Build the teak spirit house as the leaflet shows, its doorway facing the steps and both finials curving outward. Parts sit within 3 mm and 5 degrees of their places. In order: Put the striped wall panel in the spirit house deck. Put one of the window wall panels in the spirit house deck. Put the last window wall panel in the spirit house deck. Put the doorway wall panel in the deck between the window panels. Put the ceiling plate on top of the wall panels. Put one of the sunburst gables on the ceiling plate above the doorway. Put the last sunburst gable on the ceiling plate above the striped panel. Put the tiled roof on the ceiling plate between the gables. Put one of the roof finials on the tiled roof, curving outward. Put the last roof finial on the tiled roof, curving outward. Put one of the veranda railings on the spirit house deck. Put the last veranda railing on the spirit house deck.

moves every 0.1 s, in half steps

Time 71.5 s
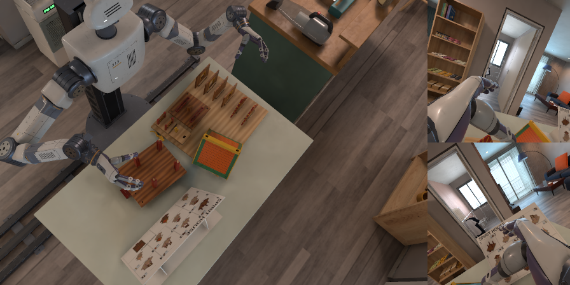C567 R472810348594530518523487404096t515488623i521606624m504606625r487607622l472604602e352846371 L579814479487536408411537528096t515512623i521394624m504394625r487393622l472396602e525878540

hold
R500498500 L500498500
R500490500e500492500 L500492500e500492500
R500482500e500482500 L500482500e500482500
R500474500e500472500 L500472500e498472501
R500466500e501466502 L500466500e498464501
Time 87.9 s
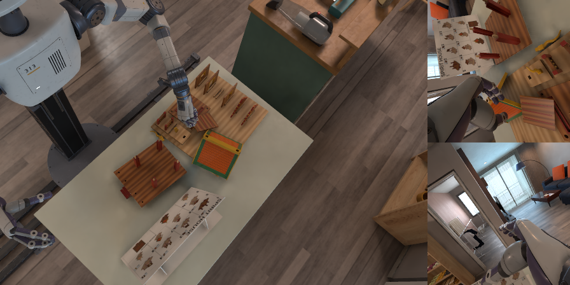C567 R425740293594530519524487404096t515488623i521606624m504606625r487607622l472604602e305775315 L524851422560579513523467591024t515473624i524433626m506434626r490460566l478461560e472795513

L501536483538504501500
L501536483537502499500
L501538483537502499500
L500538481537502499500
L503538482537504497500
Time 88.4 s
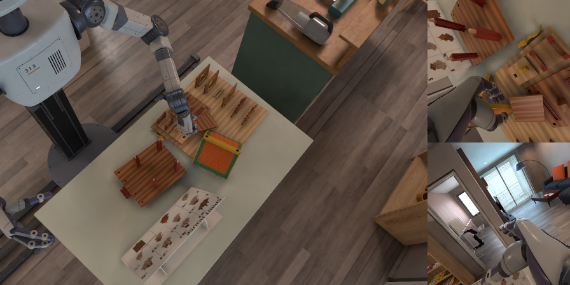C567 R425740293594530519524487404096t515488623i521606624m504606625r487607622l472604602e305775315 L524860418561570537525438574024t515473625i524433626m506433625r490460566l478461560e477804495

L503538482539504496500
L501538483538502494500
L499540484536502495500
L500540485536504495500
L502540485536504495500
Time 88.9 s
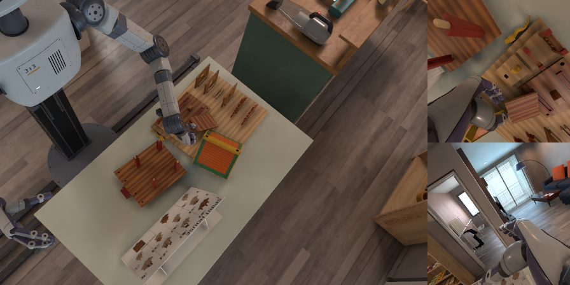C567 R425740293594530519524487404096t515488623i521606624m504606625r487607622l472604602e305775315 L525870415566550556523416548024t515473625i524433626m506433625r490460566l478461560e478809475

L502538485534504494500
L503534489529502493500
L508530498520502496500
L510524505512502498500
L506514506
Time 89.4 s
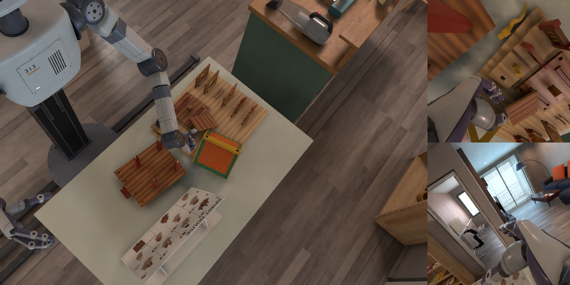C567 R425740293594530519524487404096t515488623i521606624m504606625r487607622l472604602e305775315 L527877414568535564520407530024t515473625i524433626m506433625r490460566l478461560e477811461

L501506504
hold
hold
L506504506
L513506515
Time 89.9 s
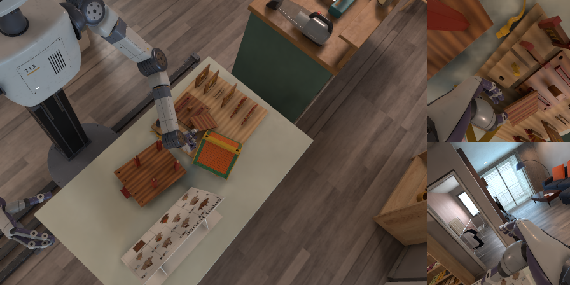C567 R425740293594530519524487404096t515488623i521606624m504606625r487607622l472604602e305775315 L528878415569536563521407530024t515473625i524433626m506433625r490460566l478461560e477811461

L519508521
L520508523502498499500
L521510521
L520508517500500500500
L519508519
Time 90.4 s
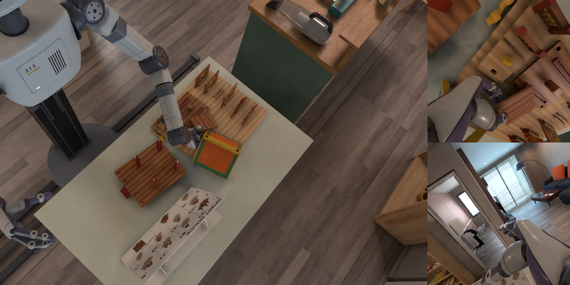C567 R425740293594530519524487404096t515488623i521606624m504606625r487607622l472604602e305775315 L533880421568535564520407530024t515473625i524433626m506433625r490460566l478461560e479810463

L519506519
L518506517
L515506514
L509504510
hold
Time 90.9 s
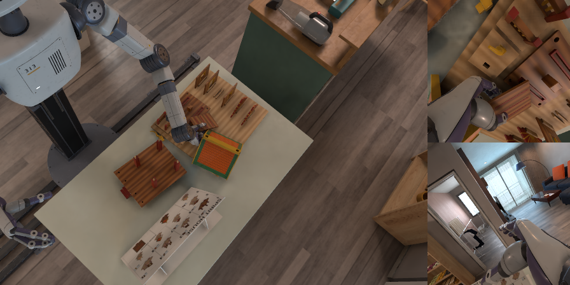C567 R425740293594530519524487404096t515488623i521606624m504606625r487607622l472604602e305775315 L536882424568535564520407530024t515473625i524433626m506433625r490460566l478461560e479810465

hold
hold
Lt501488499i498504500m498506499
Lt501487499i498508498m498509497
Lt501487499i498509498m498509497
Lt502488497i499509497m500509496
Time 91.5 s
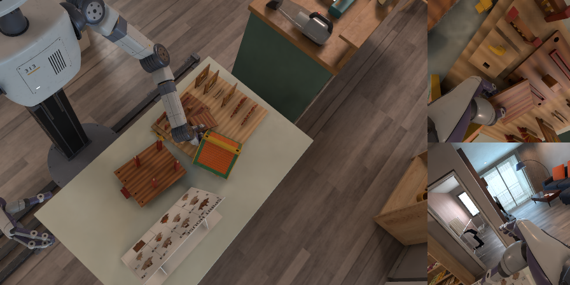C567 R425740293594530519524487404096t515488623i521606624m504606625r487607622l472604602e305775315 L536882424568535564520407530004t516461624i522441624m504442623r490460566l478461560e479810465

Lt502486496i499508498m500508497
Lt502482493i499508497m500508496
Lt502480492i499508497m500508496
Lt501480492m501509495
Lt501479491
Lt501478490
Lt501477489
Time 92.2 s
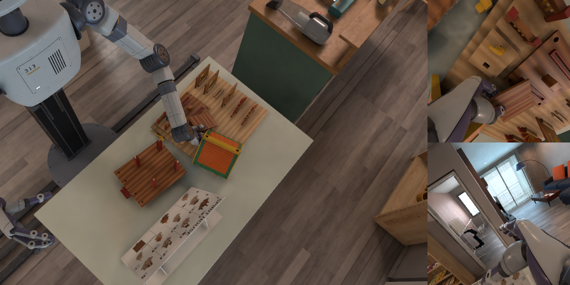C567 R425740293594530519524487404096t515488623i521606624m504606625r487607622l472604602e305775315 L536881424568535564520407529001t517459624i521442624m505444622r490460566l478461560e479810465

hold
L499498498
L499486498
L499468498
L496450499496502501500
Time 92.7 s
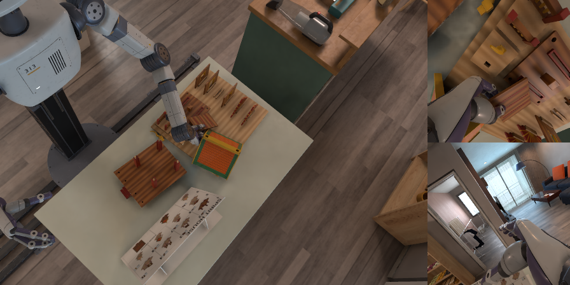C567 R425740293594530519524487404096t515488623i521606624m504606625r487607622l472604602e305775315 L536878424568535564520407530000t517457623i521441624m505444622r490460566l478461560e480809467

L487438500492506501500
L472444496483514499500
L458454492475518500500
L451462492472520498500
L451462490472522498500
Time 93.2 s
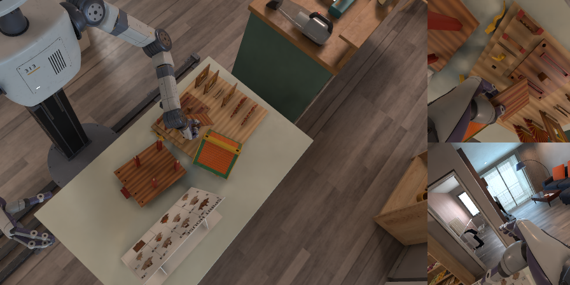C567 R425740293594530519524486404096t515488623i521606624m504606625r487607622l472604602e305775315 L528865422575545548525413542000t517457623i521441624m505444622r490460566l478461560e480806483

L448464489470524499500
L451466490470522499500
L453466490471522501500
L455464489471522501500
L457466484471522501500
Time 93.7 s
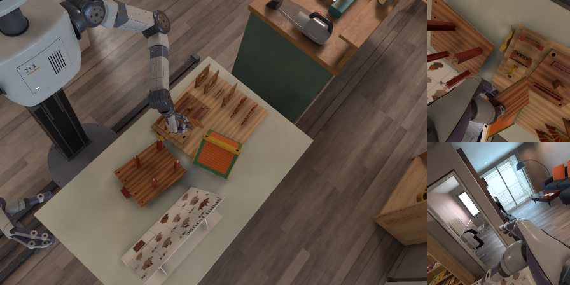C567 R425740293594530519524487404096t515488623i521606624m504606625r487607622l472604602e305775315 L516856418582554518536427558000t517457623i521441624m505444622r490460566l478461560e478800500

L460466481469522501500
L464466478469522501500
L465466475469524501500
L468466472469524501500
L471466469470522503500
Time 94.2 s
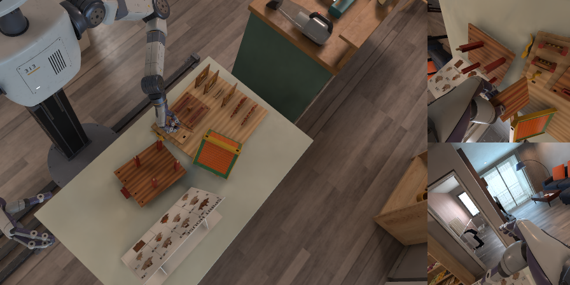C567 R425740293594530519524487404096t515488623i521606624m504606625r487607622l472604602e305775315 L506847410582555485550445567000t517457623i521441624m505444622r490460566l478461560e477791512

L475466466471522503500
L478466463470524503500
L479466460470524503500
L481468460470522503500
L482468457470524503500
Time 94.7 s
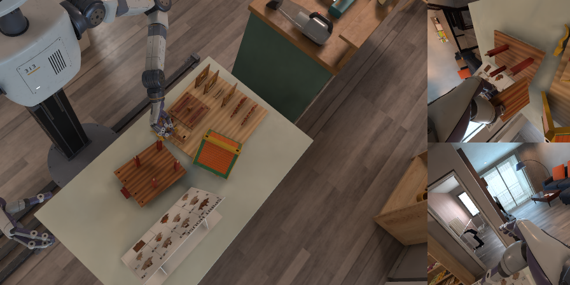C567 R425740293594530519524487404096t515488623i521606624m504606625r487607622l472604602e305775315 L499838399574549454565465568000t517457623i521441624m505444622r490460566l478461560e478786515

L483470459470524505500
L484472461472522505500
L485480467476518503500
L491494478484512501500
L493506485490508501500
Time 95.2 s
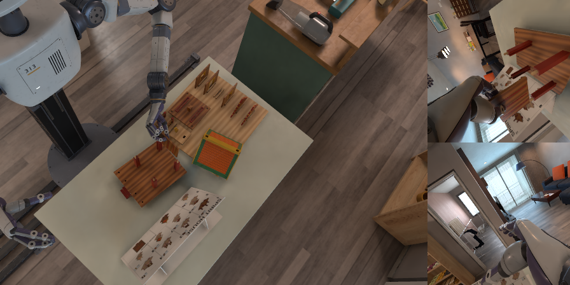C567 R425740293594530519524487404096t515488623i521606624m504606625r487607622l472604602e305775315 L495832389563539433577482561000t517457623i521441624m505444622r490460566l478461560e483782513

L496508493
L499504498498502501500
hold
hold
hold
L500502500502502499500
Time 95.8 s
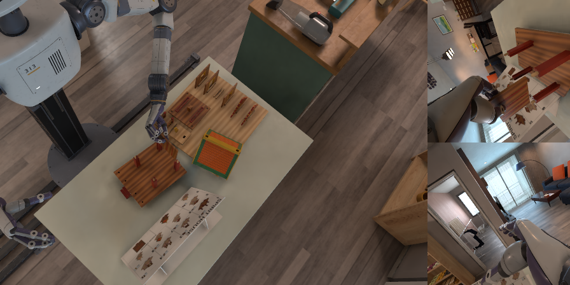C567 R425740293594530519524487404096t515488623i521606624m504606625r487607622l472604602e305775315 L494833388561538430578484560000t517457623i521441624m505444622r490460566l478461560e484782513

L502504499504506499500
L504504499504508499500
L506504498504508499500
L504506499504506499500
L504506501504506499500
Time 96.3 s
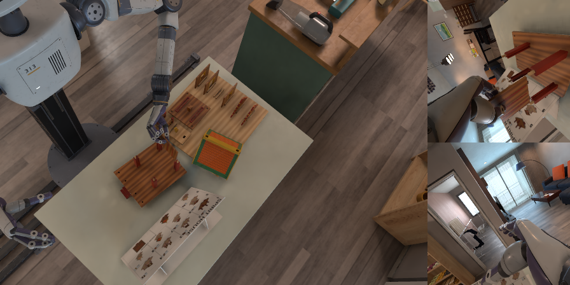C567 R425740293594530519524487404096t515488623i521606624m504606625r487607622l472604602e305775315 L495835388557539428581481555000t517457623i521441624m505444622r490460566l478461560e489777510

L503508501
L502510499502502499500
L498514501
L500510500
L500510500
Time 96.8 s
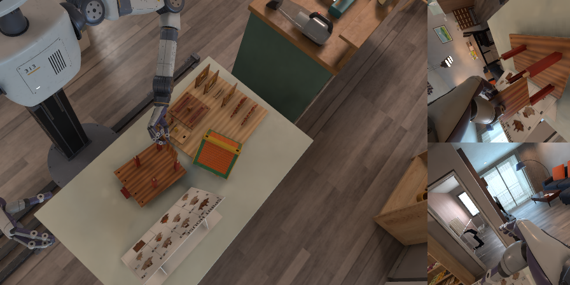C567 R425740293594530519524487404096t515488623i521606624m504606625r487607622l472604602e305775315 L496837388556540428582480553000t517457623i521441624m505444622r490460566l478461560e491775508

L499508498
L501506497
L502506499
L500508500
L499510503497500499500
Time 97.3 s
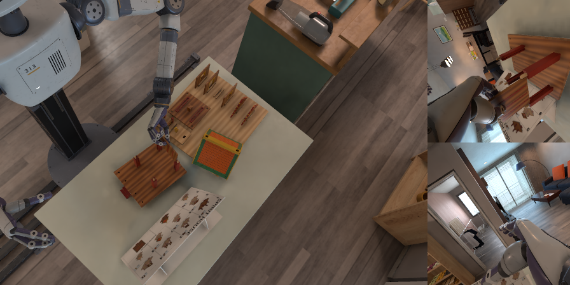C567 R425740293594530519524487404096t515488623i521606624m504606625r487607622l472604602e305775315 L496839388556540428582480553000t517457623i521441624m505444622r490460566l478461560e491776507

L497510503496500495500
L495510506494500495500
L497506503497500497500
L499502503
hold
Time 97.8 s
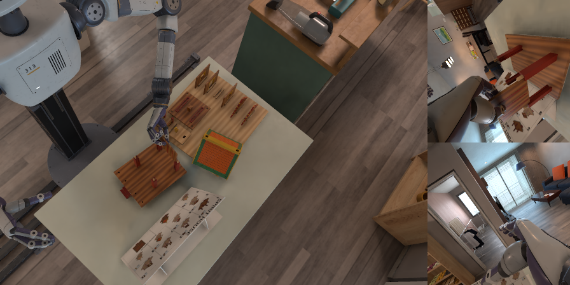C567 R425740293594530519524487404096t515488623i521606624m504606625r487607622l472604602e305775315 L495841389557536427582479553000t517457623i521441624m505444622r490460566l478461560e488780509

hold
L500514500
L499530503497500499500
L499544503
L501552502
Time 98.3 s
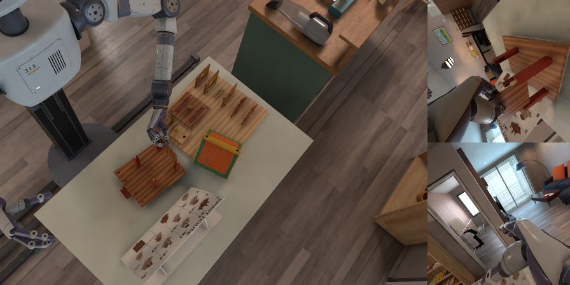C567 R425740293594530519524487404096t515488623i521606624m504606625r487607622l472604602e305775315 L495847389557536426582479554000t517457623i521441624m505444622r490460566l478461560e487783508

L500558500
L500560500
L500554500
L498546501
L500534500
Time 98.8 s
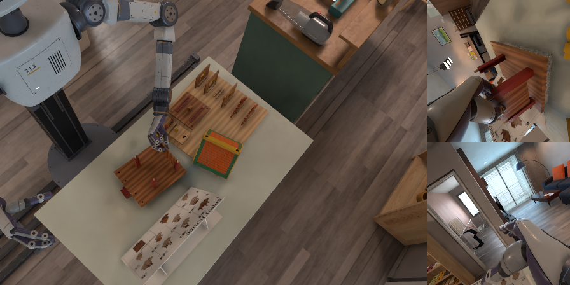C567 R425740293594530519524487404096t515488623i521606624m504606625r487607622l472604602e305775315 L495861389557535426582479554000t517457623i521440624m505444622r490460566l478461560e485790504

L500522500
hold
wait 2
L500502500t499497499i500505498m500504498
Lt499500500i500501500m500501500
Lt500502500i500498500m500498500
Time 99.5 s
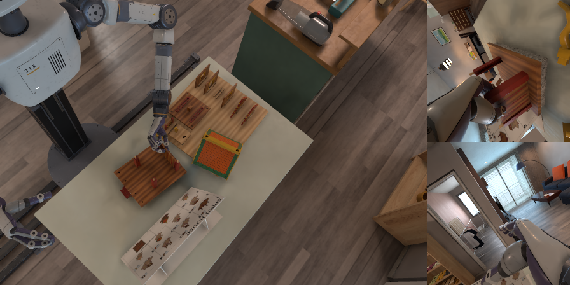C567 R425740293594530519524487404096t515488623i521606624m504606625r487607622l472604602e305775315 L495864389557535426582479554003t517460624i521440624m505444622r490460566l478461560e485791502

Lt500503499i500495500m500495500
Lt500512500i500491500m500490501
Lt499513501i501490501m501489503
Li502496501m501495503
Li502501501m501499502
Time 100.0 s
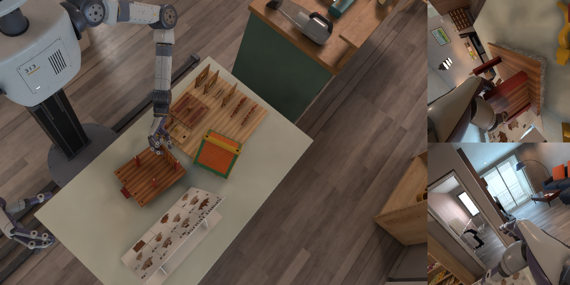C567 R425740293594530519524487404096t515488623i521606624m504606625r487607622l472604602e305775315 L495864389557535426582479554026t516473624i523430625m506433625r490460566l478461560e485791502

Lt499502500m501500501
hold
L498490501
L497476503
L494458508
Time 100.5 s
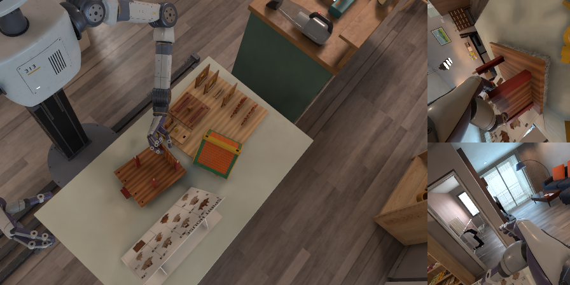C567 R425740293594530519524487404096t515488623i521606624m504606625r487607622l472604602e305775315 L494860389557535426582479554026t515474624i523433626m507433625r490460566l478461560e485790504

L493442511502498499500
L493438511503492501500
L498446515502480506500
L506462525502472508500
L516480543505466509500
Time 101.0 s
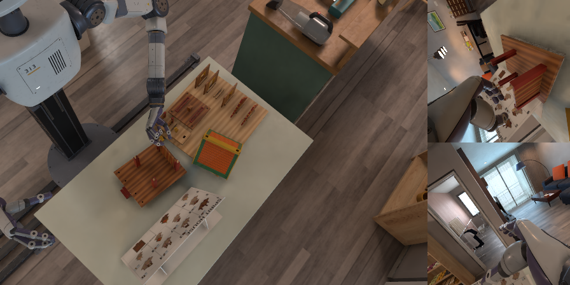C567 R425740293594530519524487404096t515488623i521606624m504606625r487607622l472604602e305775315 L494848395566540436574481565026t515474624i523433626m507433625r490460566l478461560e476791514

L522494556505464509500
L524504564503462510500
L527506565503462510500
L527508567503462510500
L527508567503462510500
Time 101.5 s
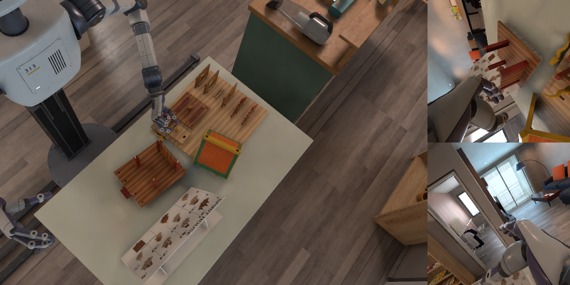C567 R425740293594530519524487404096t515488623i521606624m504606625r487607622l472604602e305775315 L501849412579549462550484585026t515474624i523433626m507433625r490460566l478461560e453797524

L527508567503462510500e415522510
L527508565503464510500e420522504
L527508565501464510500
L527510567501462510500
L529510566501462510500
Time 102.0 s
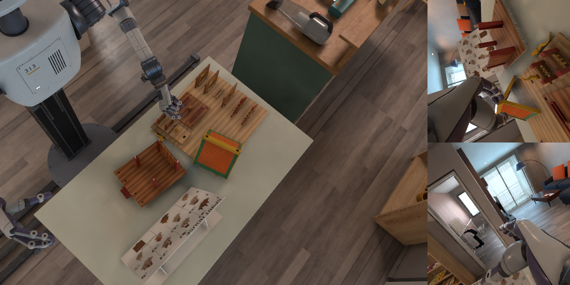C567 R425740293594530519524487404096t515488623i521606624m504606625r487607622l472604602e305775315 L509852431581557490521486597026t515474624i523433626m507433625r490460566l478461560e434801526

L527510567502462512500
L529508564501464510500
L529508564499464511500
L529508566497464509500
L529508566497464509500e461520475
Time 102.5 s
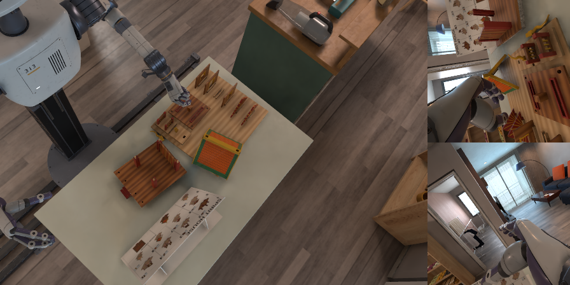C567 R425740293594530519524487404096t515488623i521606624m504606625r487607622l472604602e305775315 L516854450574565515490488599026t515474624i523433626m507433625r490460566l478461560e423805522

L530508568497464509500e466522473
L530508568497462509500e477522474
L529508566495462510500e484520476
L529508566495464510500e490520474
L530508568494464508500e494520475
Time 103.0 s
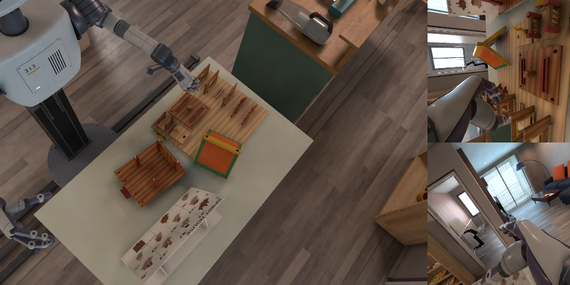C567 R425740293594530519524487404096t515488623i521606624m504606625r487607622l472604602e305775315 L523857468559573535459490591026t515474624i523433626m507433625r490460566l478461560e417810516

L532508568494464508500e500520475
L530508568495464510500
L529510566495464510500
L528510562496466508500
L525512553497472505500
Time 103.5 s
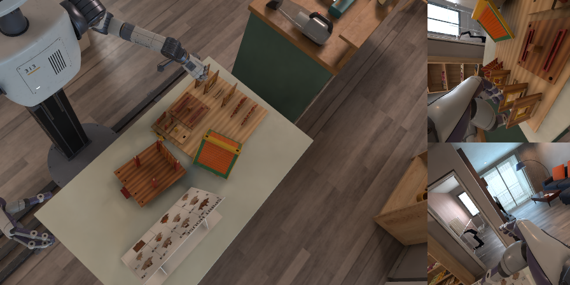C567 R425740293594530519524487404096t515488623i521606624m504606625r487607622l472604602e305775315 L531859486540579547433490574026t515474624i523433626m507433625r490460566l478461560e419815510

L518518538497482505500
L512520524499490503500
hold
L501502502
L500500500
hold
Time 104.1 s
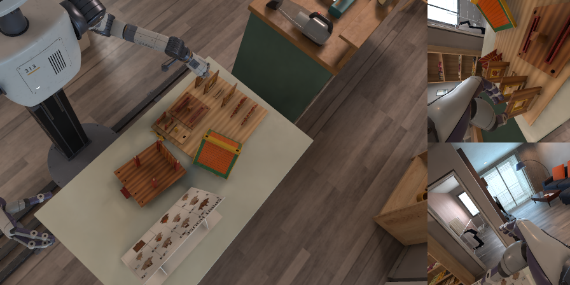C567 R425740293594530519524487404096t515488623i521606624m504606625r487607622l472604602e305775315 L533862491536580548429490570026t515474624i523433626m507433625r490460566l478461560e421816509

L500504500
L503512503
L504522505
L506528506
L506532506
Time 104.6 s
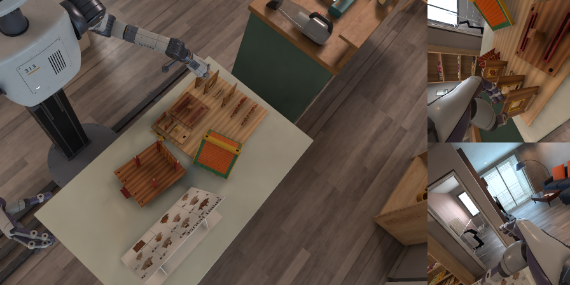C567 R425740293594530519524487404096t515488623i521606624m504606625r487607622l472604602e305775315 L533866491536580549429490570026t515474624i523433626m507433625r490460566l478461560e422816508

L506528506
L504520505
L501510504
hold
L500500500
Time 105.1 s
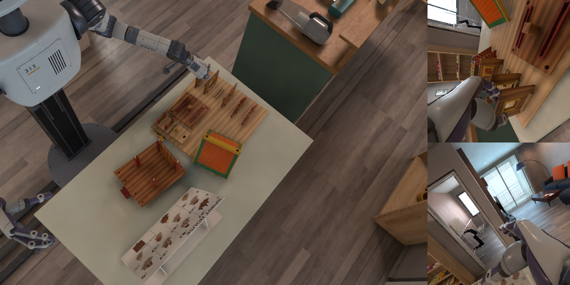C567 R425740293594530519524487404096t515488623i521606624m504606625r487607622l472604602e305775315 L534871493536580549429490570026t515474624i523433626m507433625r490460566l478461560e423817508

hold
Lt500490500i498504500m498505501
Lt501488499i498508498m498509497
Lt501487499i499509498m498510496
Lt502486498i499509498m499510496
Lt501490498i499507498m500508497
